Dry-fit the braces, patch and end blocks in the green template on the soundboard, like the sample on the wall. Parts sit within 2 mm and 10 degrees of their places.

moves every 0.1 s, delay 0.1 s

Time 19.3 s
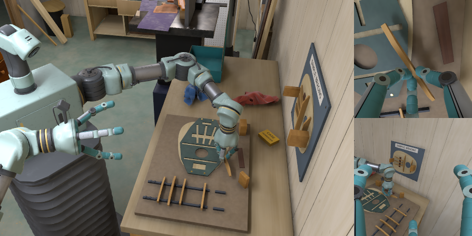C541 R459650404596507529525534409142t500418647i571541647m429541647e375683335 L545749475500600502596499529004t500513647i506494646m493494645e506678532

L481497522502462499500
L481497522502462498500
L481498522502462498500
L480499522501462498500
L480500522501462498500
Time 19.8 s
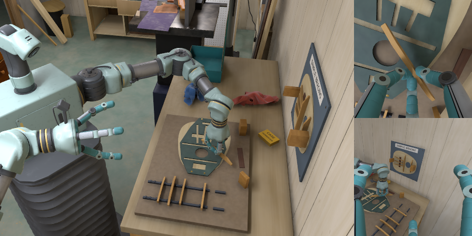C541 R459650404596507529525534409142t500418647i571541647m429541647e375683335 L538748483501600505572496569004t500513647i506494646m493494645e501679541

L480500521501464498500
L481501520501467498500
L483501519501471498500
L484503518501476498500
L486505515501482499500
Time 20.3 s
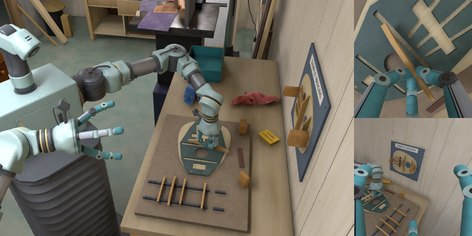C541 R459650404596507529525534409142t500418647i571541647m429541647e375683335 L531749492501600507533493594004t500513647i506494646m493494645e496678549

L489507511501488499500
L493507507
hold
hold
hold
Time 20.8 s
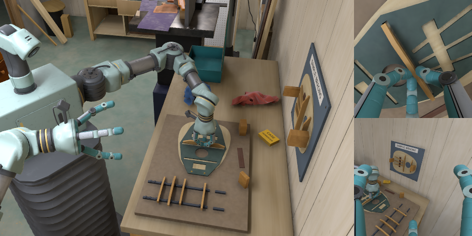C541 R459650404596507529525534409142t500418647i571541647m429541647e375683335 L529752495501600508520492598004t500513647i506494646m493494645e494678551

L498498500
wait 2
L497499500501500499500
L496500501502500499500
L496501501
hold
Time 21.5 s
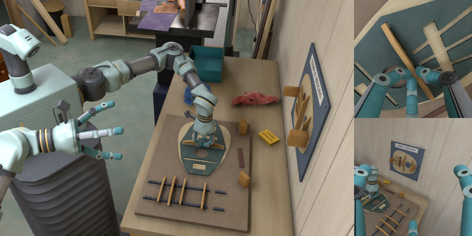C541 R459650404596507529525534409142t500418647i571541647m429541647e375683335 L528753496502600509519490598004t500513647i506494646m493494645e494679551

L498501500
hold
L499502500
L499502500
L499502500
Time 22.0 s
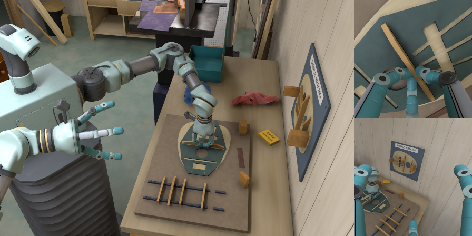C541 R459650404596507529525534409142t500418647i571541647m429541647e375683335 L528754496502600510520490598004t500513647i506494646m493494645e495679551

L498501500
L498500500
hold
hold
L499499500t500490495i493507495
Lt500497497i500502497m499502498
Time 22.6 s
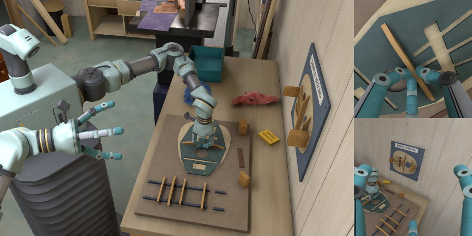C541 R459650404596507529525534409142t500418647i571541647m429541647e375683335 L528754496502600510519490598004t500513647i506494646m493494645e495679551

Lt500512499i514494500m486494501
L499498500t500520499i523489501m477489502
L498493500t500521500i525488502m476488502
L499487500i516492501m485492501
L505479497t500505500
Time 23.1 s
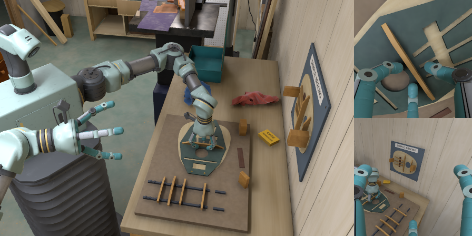C541 R459650404596507529525534409142t500418647i571541647m429541647e375683335 L528753496502600510520490598052t500535646i529483646m471483646e495679551

L513474494i502499500m498499500
L521473491
L525476489
L524483490
L519488492
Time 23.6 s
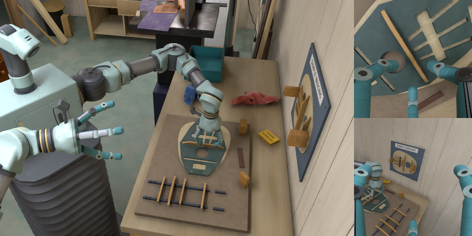C541 R459650404596507529525534409142t500418647i571541647m429541647e375683335 L536744492502600510520490598056t500536646i531482646m469482646e498678547

L511493495
hold
hold
hold
hold
hold
